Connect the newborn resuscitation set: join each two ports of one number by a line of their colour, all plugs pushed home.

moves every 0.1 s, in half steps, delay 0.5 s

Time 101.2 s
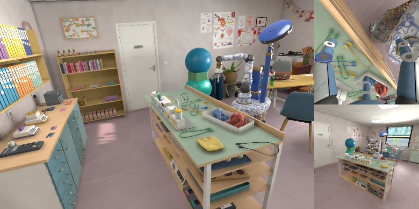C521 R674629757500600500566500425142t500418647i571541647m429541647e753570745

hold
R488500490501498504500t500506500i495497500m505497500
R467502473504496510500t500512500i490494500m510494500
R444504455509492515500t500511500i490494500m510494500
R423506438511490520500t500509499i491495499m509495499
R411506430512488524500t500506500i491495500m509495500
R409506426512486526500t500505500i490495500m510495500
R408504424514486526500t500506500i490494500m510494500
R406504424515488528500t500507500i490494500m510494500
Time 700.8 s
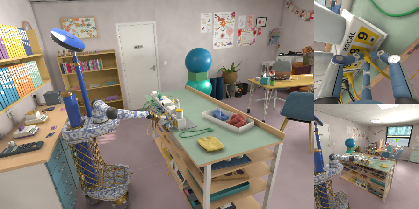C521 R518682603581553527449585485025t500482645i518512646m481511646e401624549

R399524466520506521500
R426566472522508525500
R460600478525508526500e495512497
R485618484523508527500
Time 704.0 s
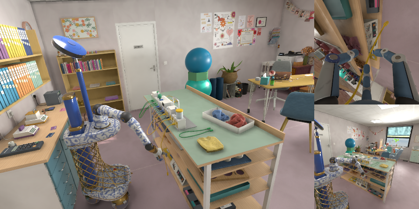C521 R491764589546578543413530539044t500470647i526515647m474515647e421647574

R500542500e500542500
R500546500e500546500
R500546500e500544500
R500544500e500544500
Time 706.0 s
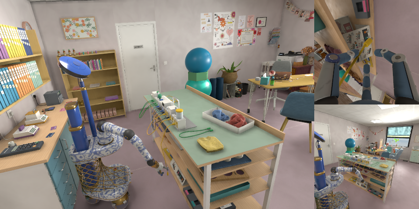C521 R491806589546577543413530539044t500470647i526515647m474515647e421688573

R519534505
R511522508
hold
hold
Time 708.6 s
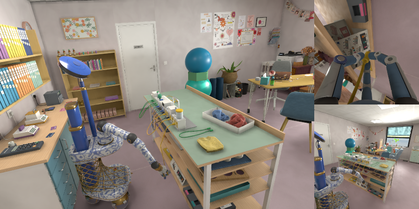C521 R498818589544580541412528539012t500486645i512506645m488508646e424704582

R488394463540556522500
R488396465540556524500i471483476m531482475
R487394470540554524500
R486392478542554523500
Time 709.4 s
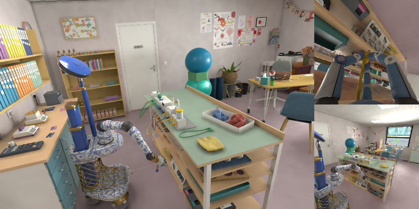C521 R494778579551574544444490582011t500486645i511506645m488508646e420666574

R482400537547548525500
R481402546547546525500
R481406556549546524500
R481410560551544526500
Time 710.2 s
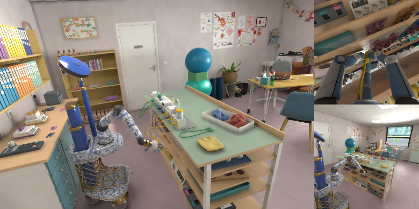C521 R487735583560565547519431570011t500486645i512506645m489509646e404630583

R483418570553540526500
R487418571553538526500
R492420574555538527500
R497426578555536527500
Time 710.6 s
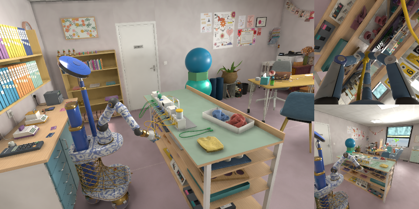C521 R482713598565558549555420523011t500486645i512506645m489509646e393616593

R508436584555536527500
R521448588557534527500
R539466589557534527500
R553486587557532525500
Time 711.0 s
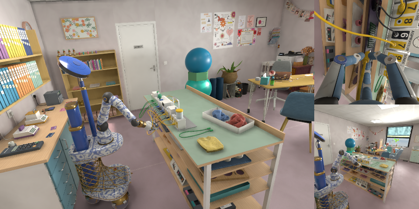C521 R479697612568553550569430480011t500486645i512506645m489509646e380607603

R560508579551528524500
R557526566542522519500
R543540540526514510500
R527544516
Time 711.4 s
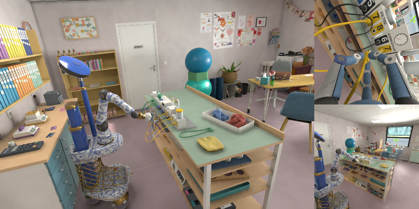C521 R481681632572547551568468434011t500486645i512506645m489509646e371603610

R512528502
R504510499t500519490i476487483m524484482
R500502498t500517491i479489485m521485484
hold
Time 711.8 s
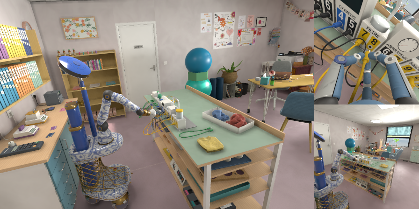C521 R493681649575541552554508416011t500486645i512506645m489509646e381606612

hold
hold
hold
hold
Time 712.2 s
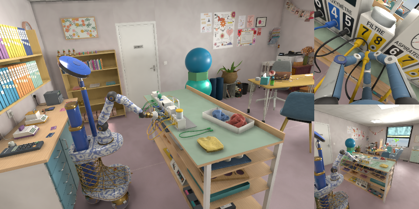C521 R496687651576539552552512415012t500486645i512506645m489509646e387609612

hold
hold
hold
hold
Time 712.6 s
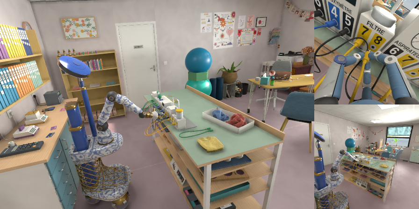C521 R496687651576539552552512415012t500486645i512506645m489509646e388609612

hold
hold
R507498503501510496500
R513496506502518489500
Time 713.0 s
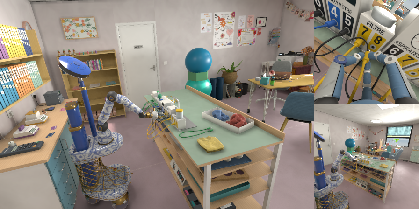C521 R496687651576539552552512415012t500486645i512506645m489509646e388609612

R513498508498514490500t500518490i477488484m523485483
R513500504493506495500i478488485m522485484
R511498504489500496500t500517491
R511498504485500494500
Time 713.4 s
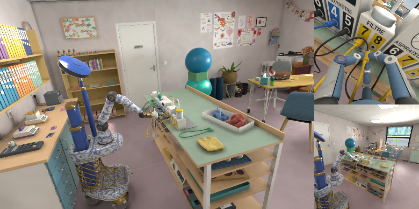C521 R496687651576539552552512415012t500486645i512506645m489509646e388609612

R511498504483500495500
R509498505481500495500t500519490i477488484m523485483
R511500506470500491500t500521488i474486481m526483480
R511500508459500486500t500523486i471485478m529482477
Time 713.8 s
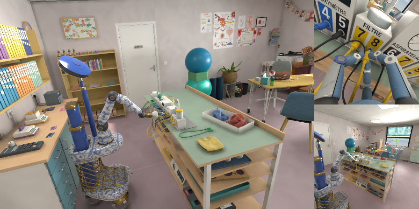C521 R499687652582536544544508411012t500486645i512506645m489509646e388610615

R511500506462500488500t500525485i470484476m530481475
R513500506474500492500
R513502504508500501500t500524485
R514502502540502512500
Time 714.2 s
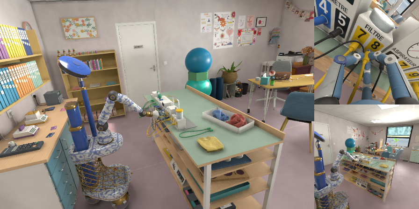C521 R501687652584538540545495411012t500486645i512506645m488508646e388610618

R514504500558500517500
R514504500560500519500
R512502500551500516500
R510502500534498511500
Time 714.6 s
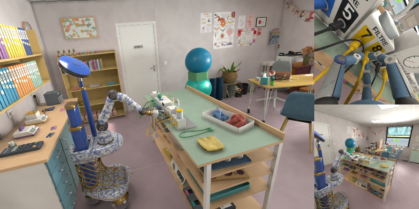C521 R502687653587539530544469416011t500486645i511506645m489508646e387609624

R511502504498498498500
R509500507461500486500
R510500509444500483500
R511500508442500483500
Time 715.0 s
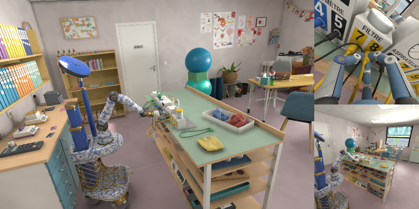C521 R503686653584536541544500410011t500486645i512505645m489508645e391611615

R511500508453502485500
R511502506472502490500
R513502504504500501500
R514502502532500509500
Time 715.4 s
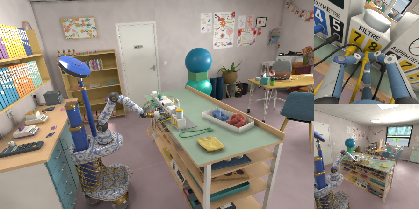C521 R503686653583534543545505411011t500486645i511506645m488508646e392612615

R514504500536500510500
R514502502526498508500
hold
R513502504504500501500
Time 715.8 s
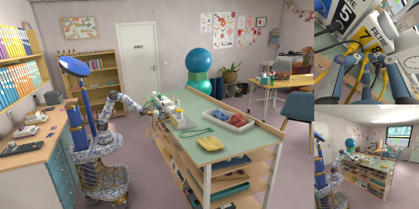C521 R503687653587537531543471414011t500486645i510507645m487507646e388610623

hold
hold
R507502503t500519490i477488484m524485483
R500502500t500507497i492495495m509495495
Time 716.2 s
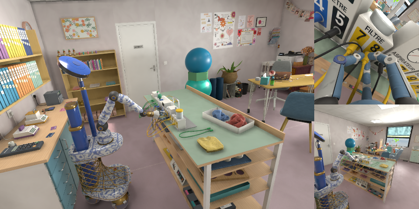C521 R503686653585535539544492411011t500486645i511506645m488508646e391611617

R500502500t500499500i501500500m499500500
R500500500t500499500m499500500
R496500499t500498500i501501500m498500500
R491498497t500498500m498500500
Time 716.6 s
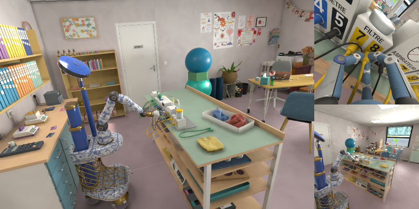C521 R503686653585535540544494411011t500486645i511505645m488508645e391611617

R485494492t500495500i505503500m495502500
R476488488t500497500i504503500m497501500
R467474485i504503500m497502500
R461454482t500499501i503502501
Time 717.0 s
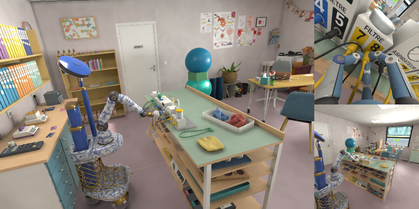C521 R503687653585535540544494411015t500484646i513506645m486509646e390611617

R447430476t500498501
R443412471504502497500m499500501
R462396478511506490500i501501500
R489392492518508485500m499500500
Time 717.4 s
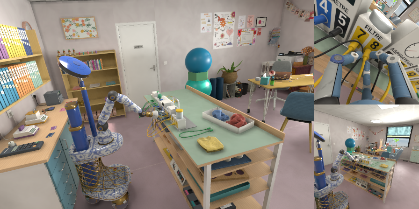C521 R500685651585535540544494411024t500479646i516509646m483510646e387609616

R504416510525512480500
R506446525530516475500
R509464529534522472500
R509468529536526474500
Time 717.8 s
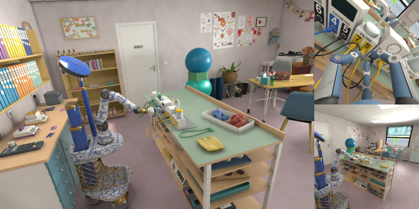C521 R491674647585534540544494411028t500478646i519510646m481511646e370602615

R509470527537528476500
R507474527537528478500
R507476527540532483500
R505476530541532489500
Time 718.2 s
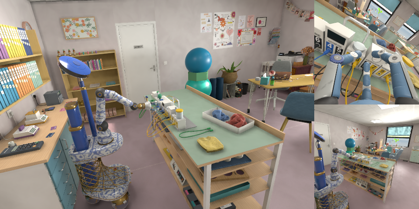C521 R488653648592514536535505407029t500478647i520511646m480512646e362601617

R505480530542532495500
R505482528542532499500
R503484530544530507500
R503486530545526515500
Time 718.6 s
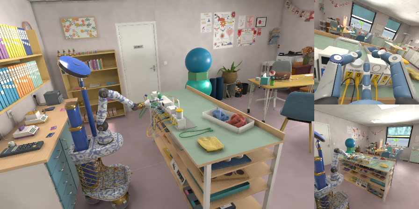C521 R490645653598490517519526405029t500478647i520511646m480512646e369602619

R503488530544522519500
R503488532542518523500
R503490532541512528500
R501492532539506530500
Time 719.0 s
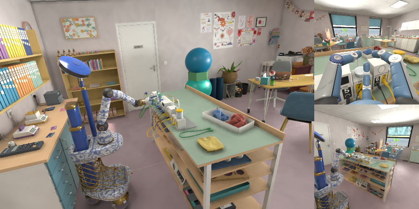C521 R491640658598484492501550414029t500478647i520511646m480512646e376605625

R501494532538500532500
R501496532538494532500
R501496532535490531500
R502496534533488531500
